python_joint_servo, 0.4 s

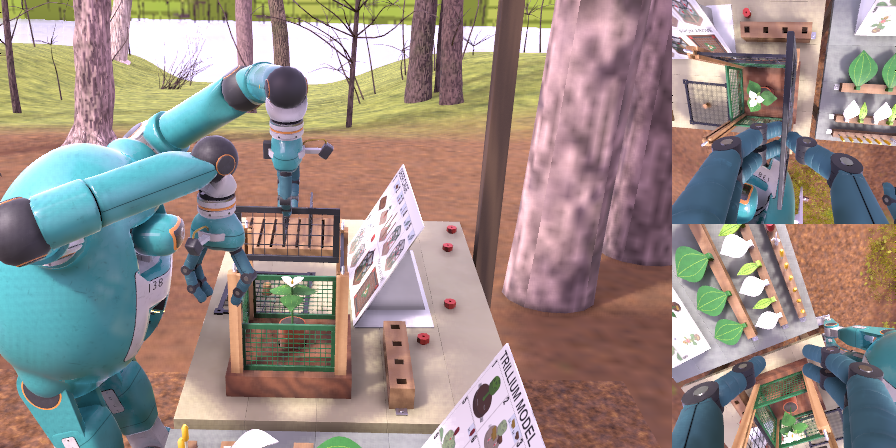R joints 124 92 -87 113 -62 98 58, 376 -304 345, 0 0 -100, -99 17 0, 40, tips 0 -29 145, 12 28 146, -12 28 147. L joints 137 20 -84 53 -56 106 -17, 438 -79 412, -2 9 -100, 16 -98 -9, 0, tips 0 9 144, 12 -7 146, -12 -8 146. Torso joints 471. Base. Camera 745 -1393 974, -15 90 -40, 99 17 2
right.servo_j([2.159, 1.598, -1.524, 1.971, -1.079, 1.713, 1.007])
right.gripper.move(0.040)
right.move_thumb(0.000, -0.029, 0.145)
right.move_index(0.012, 0.028, 0.146)
right.move_middle(-0.012, 0.028, 0.147)
left.servo_j([2.383, 0.351, -1.474, 0.933, -0.986, 1.849, -0.296])
left.gripper.move(0.000)
left.move_thumb(0.000, 0.009, 0.144)
left.move_index(0.012, -0.007, 0.146)
left.move_middle(-0.012, -0.008, 0.146)
torso.move(0.471)
base.move(0.000, 0.000, 0.000)

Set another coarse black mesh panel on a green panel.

right.gripper.move(0.039)
right.move_index(0.012, 0.027, 0.146)
left.servo_j([2.387, 0.366, -1.499, 1.057, -1.024, 1.792, -0.214])
left.move_thumb(0.000, -0.016, 0.129)
left.move_index(0.012, 0.013, 0.135)
left.move_middle(-0.012, 0.013, 0.135)
